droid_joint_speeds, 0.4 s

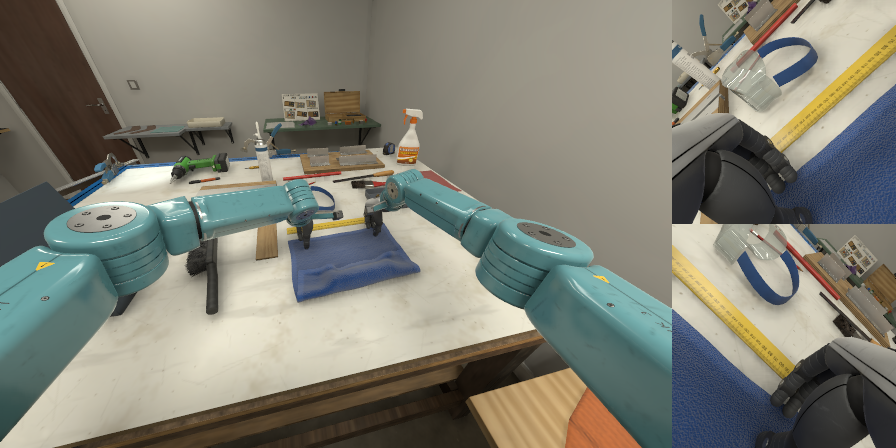R joints 91 6 -84 31 75 -50 11, 734 -116 17, 1 0 -100, 96 27 1, 26, tips 15 26 124, 21 67 125, 4 66 125. L joints 97 11 -100 62 57 -68 76, 674 91 17, 1 0 -100, -96 -27 -1, 26, tips 15 -26 124, 21 -67 125, 4 -67 125. Torso joints 287. Base. Head 0 35. Camera 162 0 439, 82 0 -58, 0 -100 0

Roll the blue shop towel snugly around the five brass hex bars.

[-0.01, 0.13, -0.04, 0.26, -0.07, -0.02, 0.16, 0.88, 0.000, 0.011, 0.000, 0.000, -0.015, 0.000, 0.000, -0.016, 0.000, 0.01, 0.02, 0.00, 0.08, -0.02, -0.03, 0.06, 0.87, -0.001, -0.011, 0.000, 0.000, 0.017, 0.000, 0.000, 0.018, 0.000, 0.000, 0.000, 0.000, 0.000, 0.00, 0.00]
